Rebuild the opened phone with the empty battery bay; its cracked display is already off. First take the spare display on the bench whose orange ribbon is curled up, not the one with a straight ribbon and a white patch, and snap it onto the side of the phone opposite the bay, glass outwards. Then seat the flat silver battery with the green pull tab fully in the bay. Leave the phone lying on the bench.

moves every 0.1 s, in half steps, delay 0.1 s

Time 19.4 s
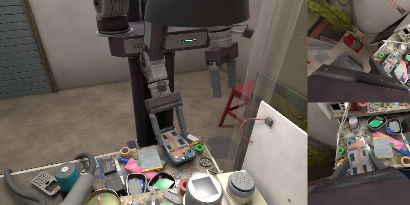C532 R510623373522585453407503463076e498502401 L556592397517597482425500434078e546468435

R495498493
R496498491
R496498491
R497502492
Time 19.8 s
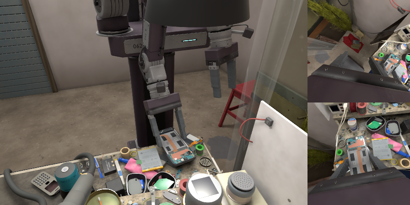C532 R509623371522585453407503463076e497501400 L556592397517597482425500434078e546468435

R501504494
R505506496
R508506502
R509504505
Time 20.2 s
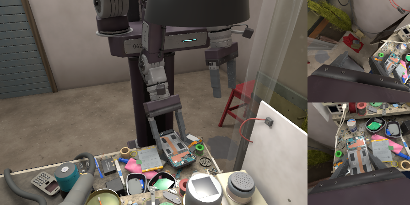C532 R509624369522585453407503463076e496502400 L556592397517597482425500434078e546468435

R509502505
R504502505
hold
hold
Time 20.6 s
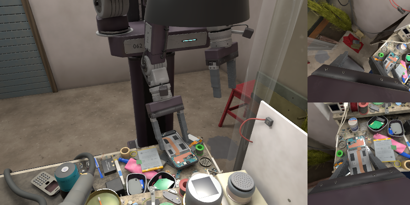C532 R511625370522585453407503463076e498503400 L556592397517597482425500434078e546468435

R499498502
hold
hold
hold
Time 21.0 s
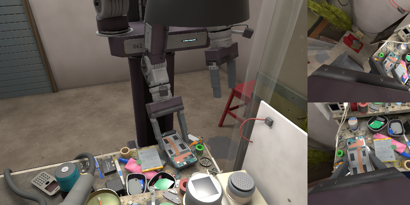C532 R511625370522585453407503463076e498503400 L556592397517597482425500434078e546468435

R498498504
R499500506
R496500512
R494502515
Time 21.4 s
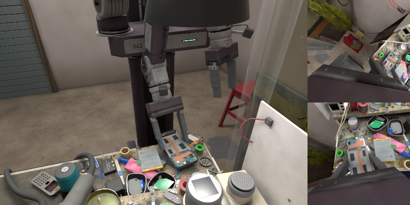C532 R511625371522585453407503463076e498504400 L556592397517597482425500434078e546468435

R494502515
R494504515
R495504513
R495506509
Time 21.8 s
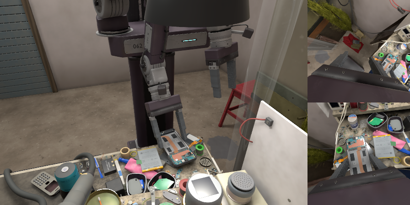C532 R510626374522585453407503463076e499505401 L556592397517597482425500434078e546468435

R496504507
R498502504
hold
hold
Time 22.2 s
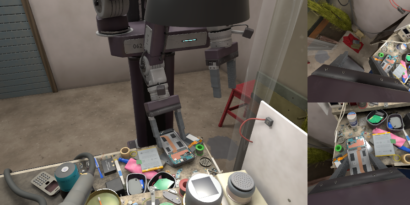C532 R509627375522585453407503463076e499506401 L556592397517597482425500434078e546468435

hold
R501500503500498500500
hold
R499502502
